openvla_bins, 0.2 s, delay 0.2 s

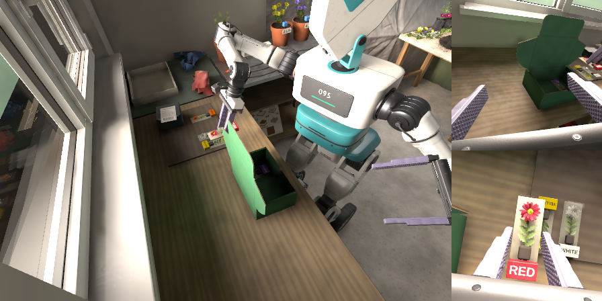R -10 -94 1036, -23 74 63, -37 -67 65, 46. L 401 107 619, -90 15 40, 1 -93 37, 128. Base. Camera 818, -10 -67 -73

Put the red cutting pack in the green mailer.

157 142 108 128 128 128 85 128 128 128 128 128 128 255 128 128 128
